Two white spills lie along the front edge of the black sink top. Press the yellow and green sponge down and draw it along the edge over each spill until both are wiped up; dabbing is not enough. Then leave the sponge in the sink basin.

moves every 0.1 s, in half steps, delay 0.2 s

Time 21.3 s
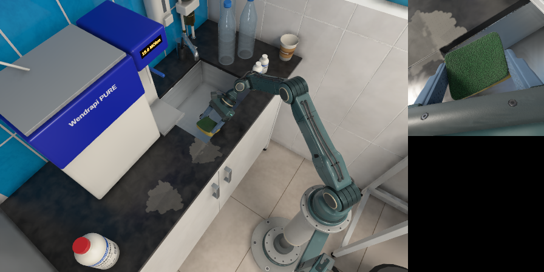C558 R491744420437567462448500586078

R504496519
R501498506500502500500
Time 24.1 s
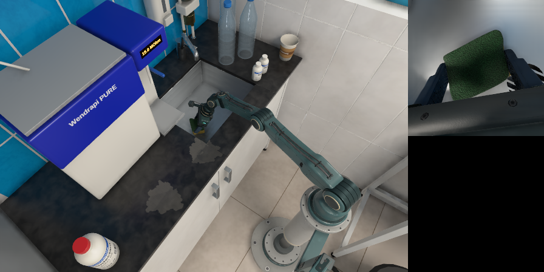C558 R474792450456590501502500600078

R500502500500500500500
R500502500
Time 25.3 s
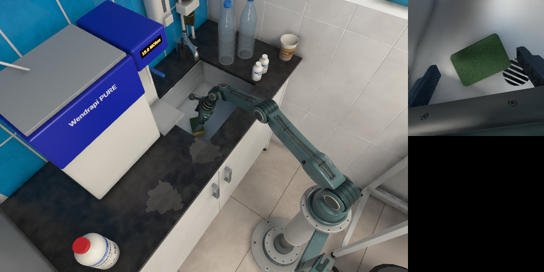C558 R477773450454589501502500600110

R542382490499500512500
R540382489501500515500
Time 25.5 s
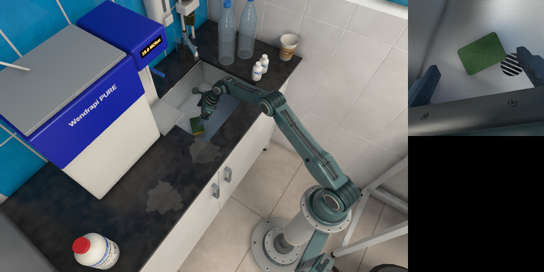C558 R481761448451587501502500600110

R540384489500500518500
R536390488499498520500
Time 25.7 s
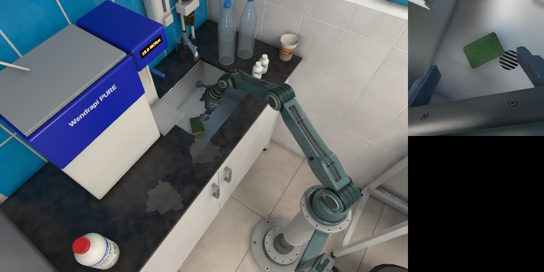C558 R484752448448585501502500600110

R533408492500498518500
R525432492501500515500
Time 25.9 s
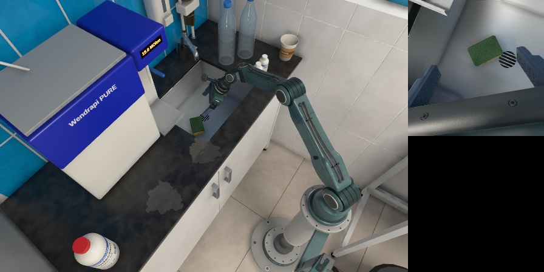C558 R489738446441581501502500600110

R514462495500500508500
hold
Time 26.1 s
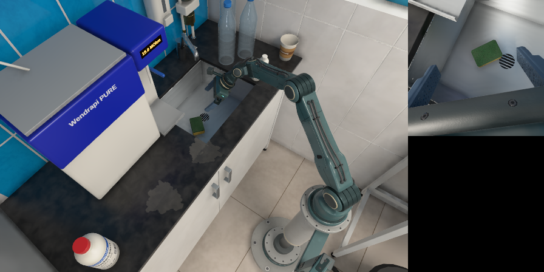C558 R491732446438578501502500600110

R500498500
hold
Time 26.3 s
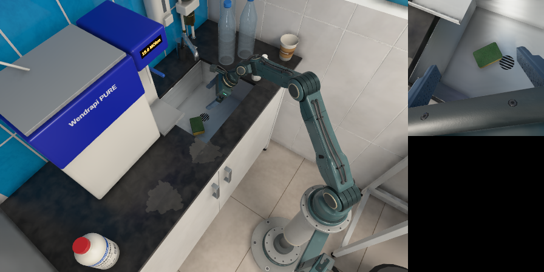C558 R492729445436577502502500600110

hold
hold
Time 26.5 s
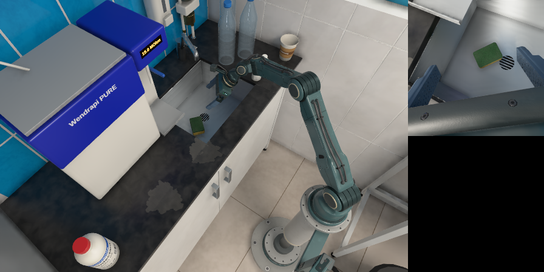C558 R492729445436577501502500600110

hold
hold
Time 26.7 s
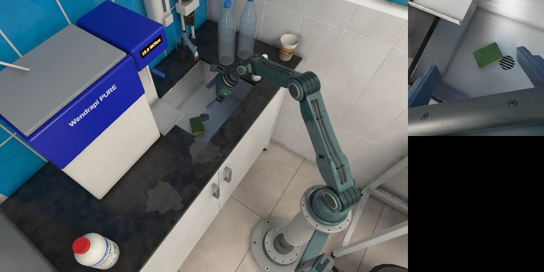C558 R492729445436577501502500600110

hold
hold
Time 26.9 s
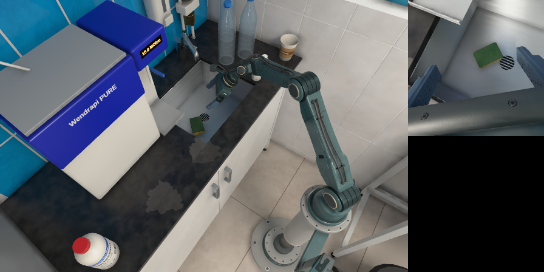C558 R492729445436577501502500600110

hold
hold
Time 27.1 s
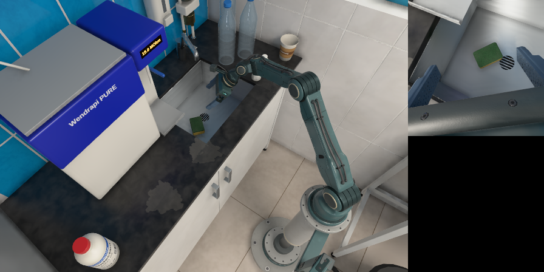C558 R492729445436577501502500600110

hold
hold
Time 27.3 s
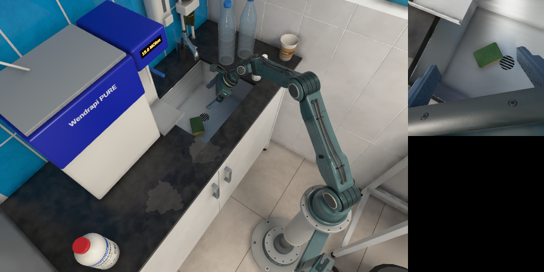C558 R492729445436577501502500600110

hold
hold
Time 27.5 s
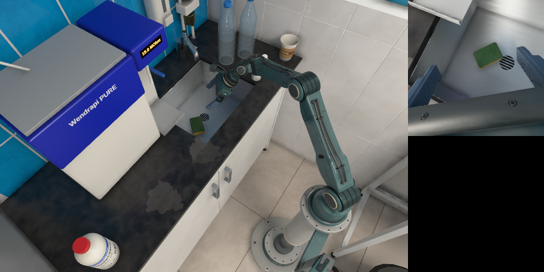C558 R492729445436577501502500600110

hold
hold
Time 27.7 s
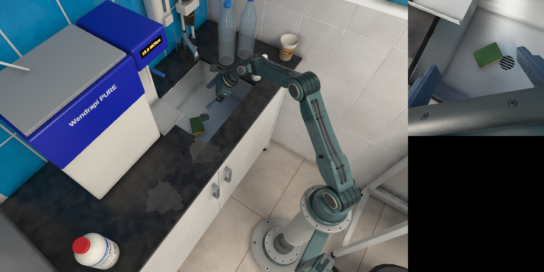C558 R492729445436577501502500600110

done
